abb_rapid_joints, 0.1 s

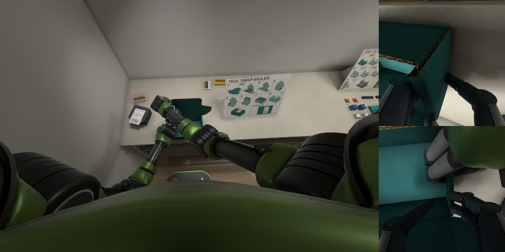R joints -40 30 47 -28 -100 -47, 503 76 92, 3 7 -100, 2 100 7, 23, tips 0 -21 146, 12 20 146, -12 20 146. L joints -23 -8 84 -33 -67 -51, 465 97 35, 40 -31 -86, 12 95 -28, 6, tips 0 12 144, 12 -11 145, -12 -11 144. Torso joints 797. Base. Camera 87 -2 979, 39 -2 -92, -6 -100 0
T_ROB_R: MoveAbsJ [-40.2,30.1,46.8,-27.9,-100.2,-47.5], vmax, fine, tool0;
T_ROB_R: g_MoveTo 23.3;
T_ROB_R: Set_thumb [0.0,-20.6,145.7];
T_ROB_R: Set_index [11.5,20.0,145.6];
T_ROB_R: Set_middle [-11.5,19.6,146.1];
T_ROB_L: MoveAbsJ [-23.4,-7.7,84.4,-33.0,-66.9,-50.6], vmax, fine, tool0;
T_ROB_L: g_MoveTo 6.1;
T_ROB_L: Set_thumb [0.0,12.5,144.3];
T_ROB_L: Set_index [11.5,-10.6,144.6];
T_ROB_L: Set_middle [-11.5,-10.8,144.4];
Set_torso [797.2];
Set_base [0.0,0.0,0.0];

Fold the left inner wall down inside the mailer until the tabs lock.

T_ROB_R: MoveAbsJ [-40.0,30.7,43.8,-28.4,-98.7,-46.5], vmax, fine, tool0;
T_ROB_R: g_MoveTo 23.9;
T_ROB_R: Set_thumb [0.0,-20.4,145.6];
T_ROB_R: Set_index [11.5,20.0,147.1];
T_ROB_R: Set_middle [-11.5,19.8,147.0];
T_ROB_L: MoveAbsJ [-23.3,-7.4,84.0,-32.9,-66.8,-50.7], vmax, fine, tool0;
T_ROB_L: g_MoveTo 0.0;
T_ROB_L: Set_thumb [0.0,9.1,143.4];
T_ROB_L: Set_index [11.5,-6.8,143.6];
T_ROB_L: Set_middle [-11.5,-4.1,141.6];
Set_torso [796.3];
Set_base [0.0,-0.1,0.0];
